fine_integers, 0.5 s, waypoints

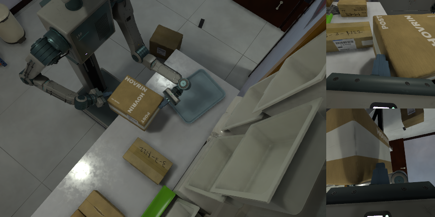R 274 -115 195, 26 83 -50, -95 31 1, 0. L 584 9 199, -22 -86 -47, -97 25 -1, 0. Camera 834 -462 1614, -15 31 -94, 80 59 7
27392,-11530,19523,-12758,17726,7562,0,58351,934,19864,13148,-17178,8031,0

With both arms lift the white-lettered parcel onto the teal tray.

36248,-8398,19920,-14486,16387,8570,26,62564,8629,19927,14568,-16096,8886,0
